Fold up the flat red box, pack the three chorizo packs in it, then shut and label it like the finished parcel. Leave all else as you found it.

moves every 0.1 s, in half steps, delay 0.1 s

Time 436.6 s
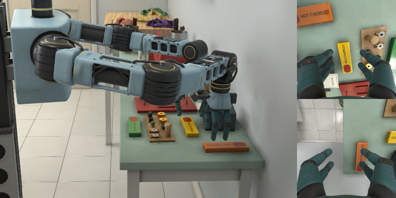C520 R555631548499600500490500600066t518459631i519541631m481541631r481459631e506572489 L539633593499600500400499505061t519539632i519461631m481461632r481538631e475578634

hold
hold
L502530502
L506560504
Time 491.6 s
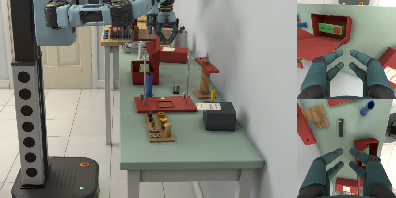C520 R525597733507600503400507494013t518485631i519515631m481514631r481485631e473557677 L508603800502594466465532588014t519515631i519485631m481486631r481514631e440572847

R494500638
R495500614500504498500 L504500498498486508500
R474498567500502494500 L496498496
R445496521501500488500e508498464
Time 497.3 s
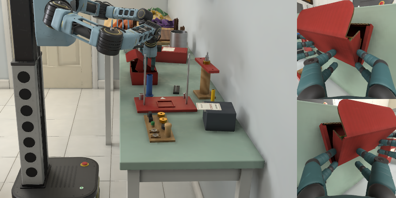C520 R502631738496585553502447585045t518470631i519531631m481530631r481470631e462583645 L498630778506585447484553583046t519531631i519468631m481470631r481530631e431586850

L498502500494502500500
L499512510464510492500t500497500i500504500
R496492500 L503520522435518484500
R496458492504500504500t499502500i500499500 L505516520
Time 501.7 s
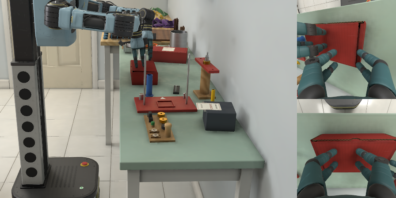C520 R490635752513599501492500600043t518470631i519530631m481530631r481470631e473573676 L499631779503592461493539592047t519533632i519470632m481470631r481534632e437585847

R496436502 L426432596530500502500t500497499r500496499
R498408472 L407454613538500504500t500496499r500495499
R498412430 L414470603536500504500r500495499
R501434390e486466397 L448484561524500503500
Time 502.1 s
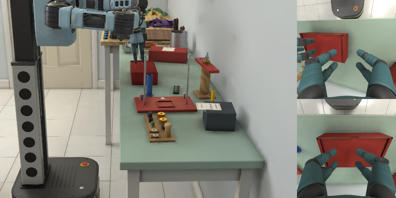C520 R489626750514599501492500600043t518470631i519530631m481530631r481470631e473570675 L487620795503597476493525597045t519531631i519470632m481470631r481532631e428578855

R504452368 L483494519e494484506
R503466380 L502500496504500502500e508496496
R502474406 Le508494496
R497486446
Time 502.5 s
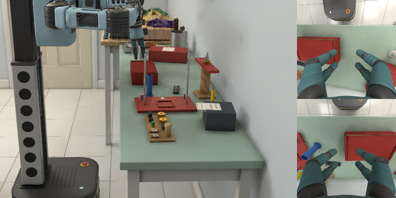C520 R490617728514599502492499600043t518470631i519530631m481530631r481470631e468564652 L484619799502598483492517598044t519530631i519470632m481470631r481530631e424574857

R497492476
R498498492
hold
hold
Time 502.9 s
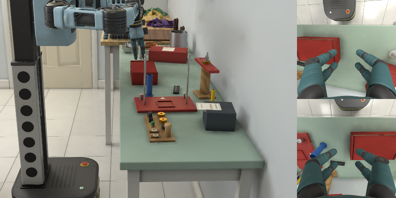C520 R490616725514599501492500600043t518470631i519530631m481530631r481470631e467564649 L484619800502598483492517598044t519530631i519470632m481470631r481530631e424574857

hold
hold
R520484467504528502500t500505500i500496500m500494499r500505500 Lt500495500i500506500m500505500r500495500
R546470433508558504500
R570456400512588507500t500505500m500494500r500505500 Lt500495500i500506500m500505500r500495500
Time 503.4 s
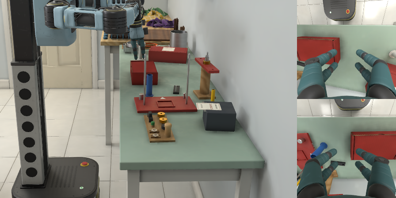C520 R491616724513599501496499600042t518471631i519529631m481530631r481471631e467564648 L484619800502598483492517598042t519529631i519471632m481470631r481530631e424574857

R579450383511602509500t500505500i500496500m500495500r500505500 Lt500495500i500506500m500506500r500495500
R586448377511610509500t500505500i500496500m500496500r500505500 Lt500495500i500506500m500506500r500495500
R584448375511608509500i500496500m500496500 Lt500495500i500506500m500506500r500495500
R574454370510600507500i500496500m500498500 Lt500495500i500506500m500506500r500495500
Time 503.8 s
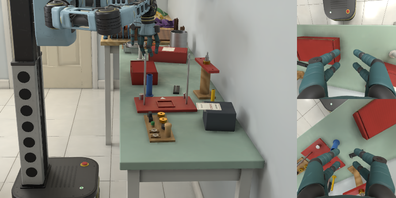C520 R505608705509600502552494585031t518478631i519524631m481523631r481477631e461563639 L484619800502599483492517598028t519523631i519478632m481477631r481523631e424574857

R563460362508586504500t500505499i500493499m500492498r500508498e466484462 Lt500495500i500506500m500506500r500495500
R545472352504570502500t501500500i500498500m500499500r500501500 Lt500495500i500506500m500506500r500495500
R531480348502554498500t500499500 Lt500495500i500506500m500506500r500495500
R521484345500544498500m500503501 Lt500495500i500505500m500506500r500495500
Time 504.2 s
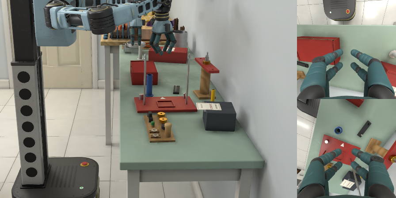C520 R517601681506600503589493545021t518482630i519519630m481518630r481482630e455561632 L484619800502598483492517598016t519517631i519485632m481484631r481518631e424574857

R518486343498540498500i500501501 Lt500495500r500495500
R518492343498538496500 Lr500495500
R521504345499538488500r500499500 Lt500497499i500505498m500505498r500496499
R523528349500532466500e435510454 Lt500499500i500500499m500501500r500498500
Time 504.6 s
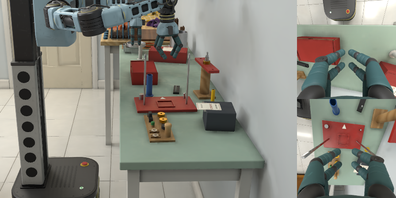C520 R521598654508600503598492520025t518479631i519520631m481520631r481480631e448561624 L484619800502599483492517598005t519511631i519489632m481489631r481512631e424574857

R527552355501526444500
R528574363501520424500
R532586376499516414500
R537590416497510416500
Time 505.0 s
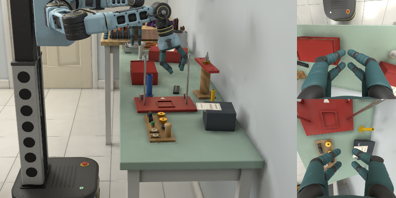C520 R528608625541591500591459500025t518479631i519520631m481521631r481479631e427566613 L484619800502599483492517598004t519510631i519490631m481490631r481511631e424574857

R538584460497504426500
R528558496499500450500
hold
hold
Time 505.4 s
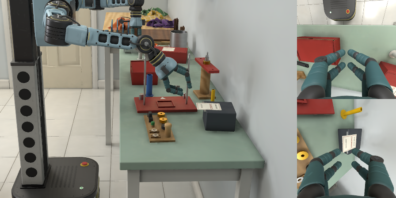C520 R535620616571570497570428497025t518479631i519520631m481521631r481479631e420567611 L484619799501599483492517598004t519510631i519490631m481490631r481510631e424574857

hold
hold
R498500502
hold
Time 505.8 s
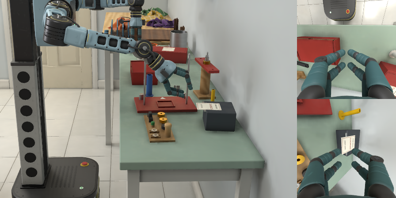C520 R536621617574567498567426497025t518479631i519520631m481521631r481479631e420568611 L484619800501599483492517598004t519510631i519490631m481490631r481510631e424574857

L498500502
L498500504
hold
hold
hold
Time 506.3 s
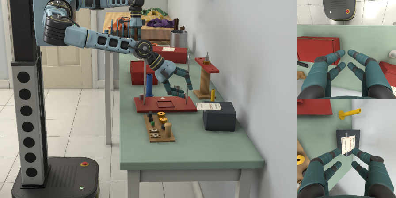C520 R536621617574567498567426498025t518479631i519520631m481521631r481479631e420568611 L484619800502599483492517598004t519510631i519490631m481490631r481510631e424574857

R504538502497502486500
R514572503498502472500
R528588506498500470500
R542576509500498474500
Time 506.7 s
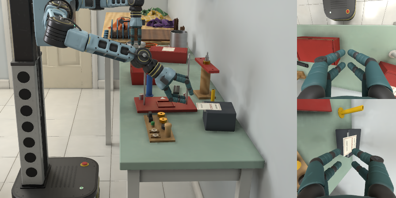C520 R538628616580559496559420498025t518479631i519520631m481521631r481479631e421569611 L484619800502599483492517598004t519510631i519490631m481490631r481510631e424574857

R554550507501498486500
R556524503
R542502501
R520496501
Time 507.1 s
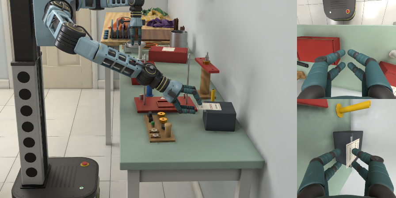C520 R547637617585553497553415498025t518479631i519520631m481521631r481479631e430575615 L484619800502599483492517598004t519510631i519490631m481490631r481510631e424574857

hold
hold
hold
hold
hold
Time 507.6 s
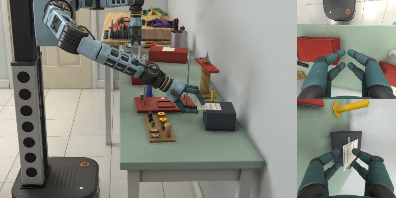C520 R549636617585553497553415498025t518479631i519520631m481521631r481479631e432575616 L484619800502599483492517598004t519510631i519490631m481490631r481510631e424574857

hold
R498498504
hold
hold
hold
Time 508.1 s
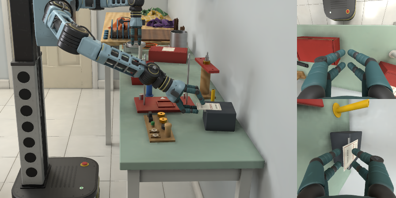C520 R549636618585553497553415498025t518479631i519520631m481521631r481479631e432575616 L484619800501599483492517598004t519510631i519490631m481490631r481510631e424574857

Rt500504500i500495500m500495500r500505500
hold
Rt500504500i500495500m500495500
Rt500504500i500494500m500495500r500505500
Rt500504500i500495500m500495500r500505500
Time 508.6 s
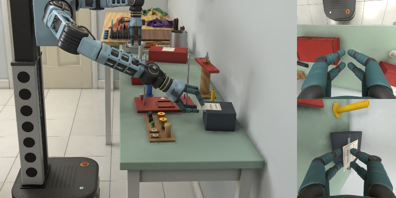C520 R549636618585553497553415498015t518484631i519515631m481515631r481484631e432575616 L484619800501599483492517598004t519510631i519490631m481490631r481510631e424574857

Rt500504500i500495500m500495500r500505500
Rt500504500i500494500m500495500r500505500
Rt500504500i500495500m500495500r500505500
Rt500504500i500494500m500495500r500505500
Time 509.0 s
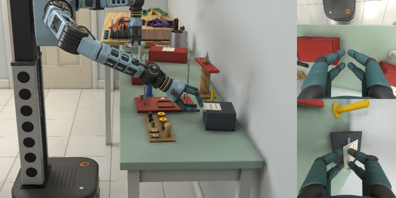C520 R549636618585553497553415498004t518489631i519509631m481510631r481490631e432575616 L484619800501599483492517598004t519510631i519490631m481490631r481510631e424574857

Rt500504500m500495500r500505500
Rt500504500i500499500m500499500r500505500
Rt500505500
R498500500t500501499i500495498m500496498r500504498
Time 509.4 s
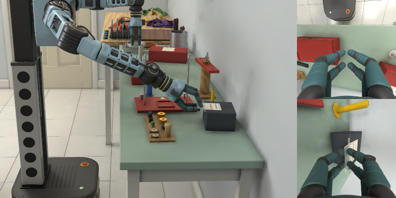C520 R548636618585553497553415498000t518492631i519509632m481509632r481493632e432575616 L484619800502599483492517598004t519510631i519490631m481490631r481510631e424574857

R492492502t500503498i500489495m500489496r500507496
R484482501t500506496i500483492m500484493r500512494
R466464502t500508496r500513493
R450446501r500513493
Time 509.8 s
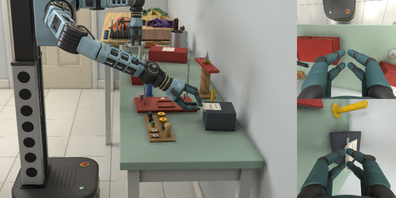C520 R547634618585553497553415498000t518493630i519506631m481506631r481494631e429573614 L484619800501599483492517598004t519510631i519490631m481490631r481510631e424574857

R462430500499502512500t500506497r500512494
R482426501500502528500
R496436506502498536500i500487494
R497460510502496526500
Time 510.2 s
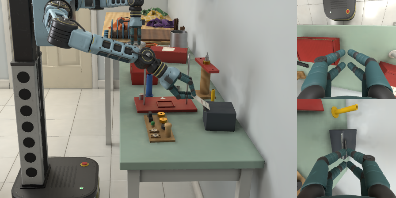C520 R542623617580560495560420497000t518493630i519505631m481506631r481494630e424570612 L484619800502599483492517598004t519510631i519490631m481490631r481510631e424574857

R498480508
hold
hold
hold
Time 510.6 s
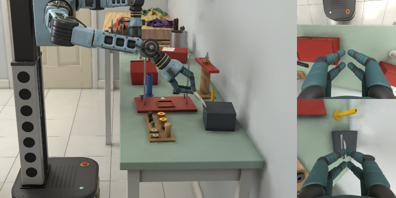C520 R541620618574567497567426498000t518493630i519505631m481506631r481494630e425568613 L484619800502599483492517598004t519510631i519490631m481490631r481510631e424574857

R480462507500494530500 L522510471474500498500
R457428519500486562500e535472512 L546520443448500497500e506512496
R437398548501480588500 L561528422428500496500e511540487
R427392576500478596500 L563526424426498494500
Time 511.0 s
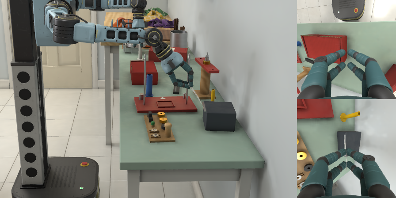C520 R537614619558581499581442501000t518493630i519505631m481506631r481494630e427567613 L489621793502594465493535593004t519510631i519490631m481490631r481510631e425575857

R429410608499486584500 L541518450450498495500
R438434630496494566500 L515506483480498495500
R449460645495498542500
R459478650496500526500e548478537
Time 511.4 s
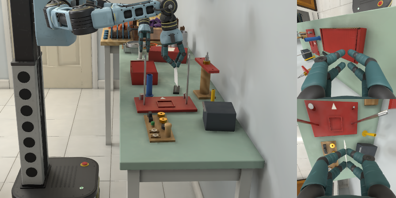C520 R524599642513599501599487509000t518493630i519505631m481506631r481494630e443559622 L495624785505582443493558581004t519510631i519490631m481490631r481510631e426581855

R471492652499500510500 L496498502500500500500
R481500655500500500500
R481506655502500492500
R475512655503500488500
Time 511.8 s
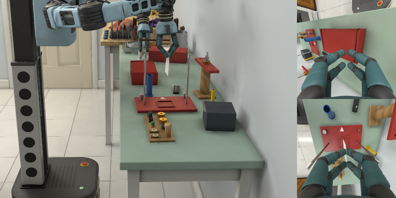C520 R520598665510600500599490509000t518493630i519505631m481506631r481494630e448556626 L495623785505582443493558582004t519510631i519490631m481490631r481510631e426582855

R463520650503500480500
R451530645504500472500e521498521
R443536643506500466500
R441540641506500464500
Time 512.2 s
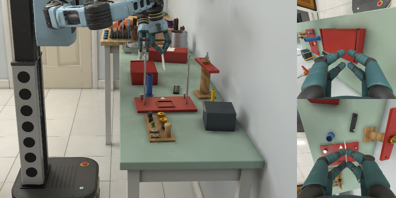C520 R514602691523597500597477509000t518493630i519505631m481506631r481494630e454557631 L495623785505582443493558581004t519510631i519490631m481490631r481510631e426582855

R439540641506500462500
R441540641506500462500
R439538643506500464500t500506498m500486493r500511495
R439538643506500464500e563508610
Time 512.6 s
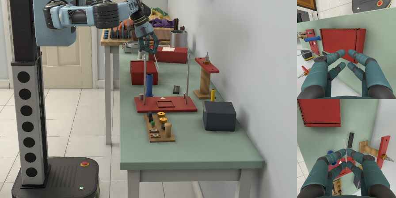C520 R504609716544590502589456507000t518493630i519505631m481506631r481494630e460557638 L495623785505582443493558581004t519510631i519490631m481490631r481510631e426582855

R439540641504498462500e560510628
R442546635505498454500e551518649
R446558623506500440500
R449568609507500424500
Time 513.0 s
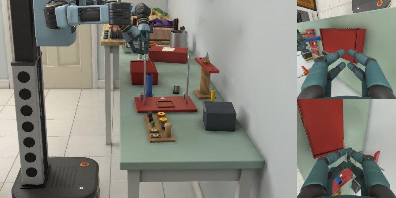C520 R494618742568573503573431506000t518493630i519505631m481506631r481494631e472561668 L495624785505582443493558581004t519510631i519490631m481490631r481510631e426582855

R454566593509498420500
R459558576508496426500
R471536548507496450500
hold
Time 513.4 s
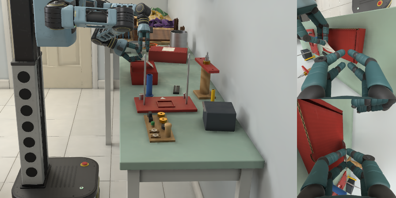C520 R489627756591541506540409504000t518493630i519505631m481506631r481494631e472570690 L495623785505582443493558581004t519510631i519490631m481490631r481510631e426582855

R494504506502498492500
hold
hold
hold
